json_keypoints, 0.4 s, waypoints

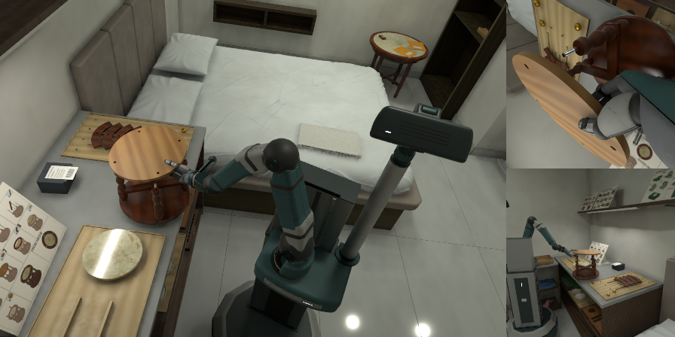R -42 -567 1066, -2 -96 27, -23 -25 -94, 9, tips 15 42 123, 24 67 125, 5 65 125. Base. Camera 744 46 2048, -67 -23 -71, -42 90 11
{"arm": {"points": [-39.3, -451.7, 1034.2, -38.3, -563.7, 1079.5, -44.9, -571.0, 1052.6], "thumb": [14.8, 42.1, 123.5], "index": [23.5, 66.6, 124.8], "middle": [5.3, 65.1, 124.7]}, "base": [0.0, 0.0, 0.000]}

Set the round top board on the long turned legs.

{"arm": {"points": [-39.3, -452.1, 1025.2, -39.3, -564.6, 1068.0, -44.0, -569.9, 1049.3], "thumb": [17.1, 67.2, 111.4], "index": [23.1, 56.0, 121.8], "middle": [5.2, 50.5, 119.0]}}
